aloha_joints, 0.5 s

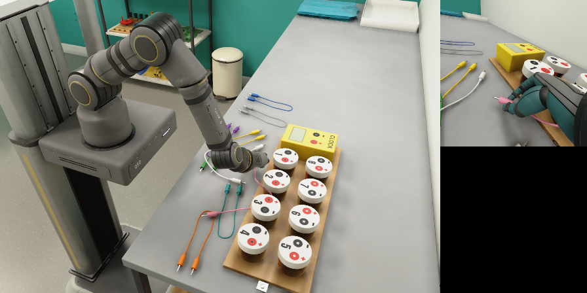R joints 5 47 5 112 -94 -41 77, 445 148 29, -30 44 -84, 83 56 0, 1, tips 14 30 105, 13 50 106, 6 37 54. Torso joints 581. Base. Camera 653 -598 730, -30 71 -63, 92 38 -1
[0.091, 0.816, 0.085, 1.948, -1.640, -0.719, 1.342, 0.01, 0.014, 0.030, 0.105, 0.013, 0.050, 0.106, 0.006, 0.037, 0.054, 0.581, 0.000, 0.000, 0.000]

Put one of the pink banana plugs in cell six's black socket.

[0.068, 0.742, 0.040, 1.944, -1.772, -0.736, 1.372, 0.00, 0.015, 0.038, 0.103, 0.014, 0.042, 0.104, 0.006, 0.038, 0.053, 0.581, 0.000, 0.000, 0.000]
